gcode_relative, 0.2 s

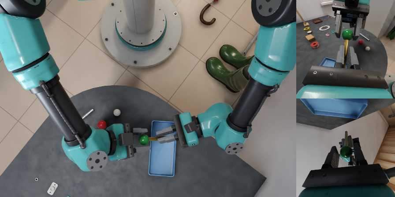R 697 4 960, 1 83 -56, -97 -12 -19, 42. L 690 62 936, 24 -96 -15, -94 -19 -27, 11. Camera 651 25 1759, -10 0 -100, 4 100 0

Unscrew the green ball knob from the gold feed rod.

T1 G91 G1 X-0.2 Y0.0 Z0.1 A-1.9 B18.8 C-13.4 S41.6
T2 G91 G1 X0.0 Y0.0 Z0.0 A0.0 B0.0 C0.0 S0.0
